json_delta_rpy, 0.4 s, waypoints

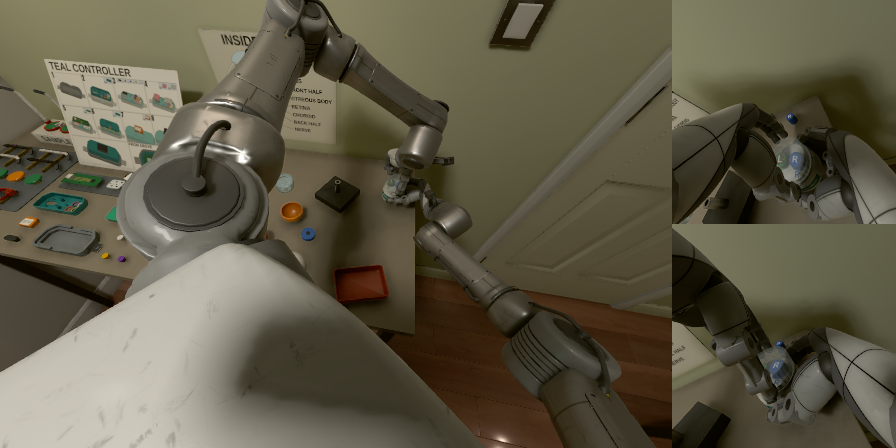R 616 365 27, -28 84 -47, 95 32 -1, 64, tips 12 8 134, 26 87 135, 8 88 135, -11 47 60. L 613 368 71, -1 1 -100, -58 -81 0, 72, tips 11 -7 134, 25 -95 135, 7 -95 136, -11 -44 71. Base. Head 50 54. Camera 103 59 623, 37 45 -81, 77 -64 0

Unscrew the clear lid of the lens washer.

{"right": {"position": {"x": -0.1, "y": -0.2, "z": -1.2}, "rotation": {"roll": 0.0, "pitch": -0.2, "yaw": 0.0}, "grip": 0.47, "thumb": {"thumb_x": 4.0, "thumb_y": 48.0, "thumb_z": -11.0}, "index": {"index_x": -2.4, "index_y": -25.0, "index_z": -5.2}, "middle": {"middle_x": -1.8, "middle_y": -25.1, "middle_z": -7.2}, "ring": {"ring_x": 0.2, "ring_y": -0.2, "ring_z": -0.3}}, "left": {"rotation": {"roll": -0.6, "pitch": -0.4, "yaw": -47.7}, "grip": 0.68, "thumb": {"thumb_x": 0.0, "thumb_y": -1.0, "thumb_z": 0.0}, "index": {"index_x": 0.0, "index_y": 2.0, "index_z": 0.0}, "middle": {"middle_x": 0.0, "middle_y": 2.0, "middle_z": 0.0}, "ring": {"ring_x": 0.0, "ring_y": 0.5, "ring_z": -0.8}}, "base": {"forward": 0.1, "left": -0.2, "turn_left": 0.0}}
